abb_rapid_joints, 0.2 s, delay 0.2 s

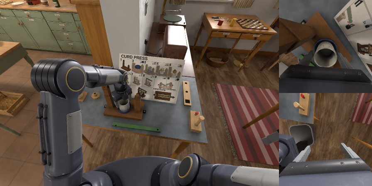R joints 36 -17 -24 101 -17 77 -59, 139 -520 282, 0 0 -100, 0 -100 0, 103. L joints -28 49 -12 88 -12 50 58, 499 45 80, 0 0 -100, 50 -87 0, 81. Torso joints 502. Base. Head -6 50. Camera 48 -9 711, 63 -7 -77, -11 -99 0
T_ROB_R: MoveAbsJ [35.9,-16.9,-24.2,101.3,-17.2,76.9,-58.7], vmax, fine, tool0;
T_ROB_R: g_MoveTo 103.2;
T_ROB_L: MoveAbsJ [-28.4,49.4,-12.1,88.3,-12.2,50.5,58.2], vmax, fine, tool0;
T_ROB_L: g_MoveTo 81.2;
Set_torso [502.2];
Set_base [0.0,0.0,0.0];
Set_head [-6.0,50.5];

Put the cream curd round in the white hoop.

T_ROB_L: MoveAbsJ [-29.3,46.9,-12.0,87.5,-12.0,53.9,58.1], vmax, fine, tool0;
